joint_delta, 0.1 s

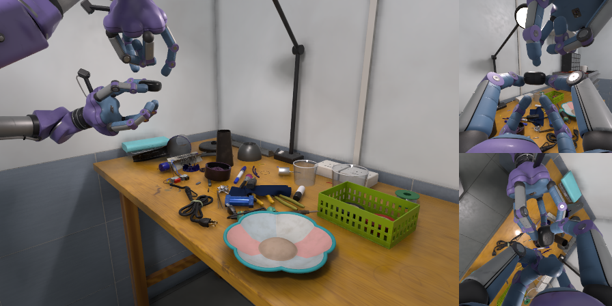R joints 51 -14 75 54 -134 83, 760 -59 328, 30 28 -91, 90 -39 18, 10, tips 0 25 141, 55 0 179, 0 55 179, 28 2 106. L joints 35 -5 46 129 -73 45, 793 -32 265, 46 -84 27, -72 -18 66, 44, tips 0 37 179, 39 -4 178, 0 -26 174, -25 0 174. Camera 242 -645 351, 80 52 -29, 54 -84 -2

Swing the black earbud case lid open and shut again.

R493507526503537640490t500506491i500500500m500500500r497498508 L500500500500500500485t500490496i489510496m500499500r500500500
